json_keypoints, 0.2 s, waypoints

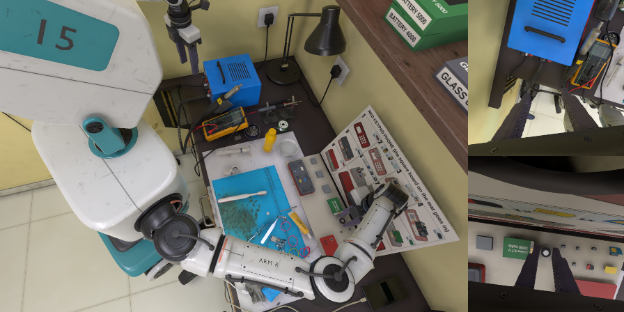R 511 -493 32, -3 2 -100, -43 -90 0, 24. L 423 259 250, 0 0 -100, 0 -100 0, 60. Base. Camera 82 -364 898, 31 33 -89, 75 -66 2
{"right": {"points": [515.0, -494.4, 151.9, 520.7, -472.6, 31.9, 501.6, -512.6, 31.9]}, "left": {"points": [423.1, 258.8, 370.1, 423.1, 218.7, 250.1, 423.3, 298.8, 250.0]}, "base": [0.0, 0.0, 0.000]}

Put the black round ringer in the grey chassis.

{"right": {"points": [515.0, -494.4, 146.8, 520.6, -472.5, 26.9, 501.7, -512.6, 26.9]}, "left": {"points": [421.0, 258.7, 370.4, 422.5, 219.4, 250.1, 422.4, 299.6, 250.6]}, "base": [-0.3, 0.0, 0.000]}
